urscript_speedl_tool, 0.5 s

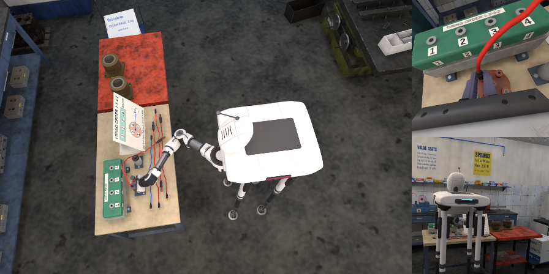R -567 1883 492, -71 70 -2, -5 -2 100, 15. Base. Camera 2018, -3 91 42, 100 3 0

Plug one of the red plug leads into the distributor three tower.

speedl(in_tool([-0.018, 0.001, 0.017, 0.00, 0.00, 0.00]), a=5)
rq_move(255)
set_base([0.000, 0.000, 0.000])
